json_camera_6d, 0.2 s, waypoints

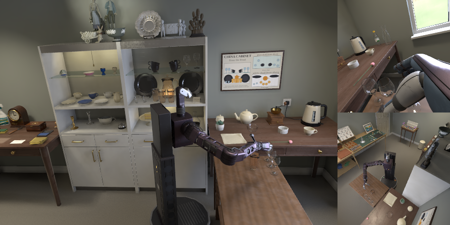R 684 236 1706, 18 17 97, 98 -6 -17, 81, tips 13 -11 103, 18 89 104, 4 90 105, -11 91 102, -23 86 87. Base. Camera 1790, -6 -94 -35
{"arm": {"position": [0.684, 0.236, 1.706], "rotation": [-0.031, -0.983, 0.183, 0.983, -0.063, -0.172], "gripper": 0.081, "thumb": [0.013, -0.011, 0.103], "index": [0.018, 0.089, 0.104], "middle": [0.004, 0.090, 0.105], "ring": [-0.011, 0.091, 0.102], "little": [-0.023, 0.086, 0.087]}, "base": [0.000, 0.000, 0.000]}

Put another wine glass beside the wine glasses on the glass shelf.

{"arm": {"position": [0.722, 0.274, 1.662], "rotation": [0.062, -0.993, 0.097, 0.946, 0.028, -0.322], "gripper": 0.081, "thumb": [0.013, -0.011, 0.103], "index": [0.018, 0.090, 0.104], "middle": [0.004, 0.090, 0.105], "ring": [-0.010, 0.091, 0.101], "little": [-0.023, 0.088, 0.085]}, "base": [0.000, 0.000, 0.000]}
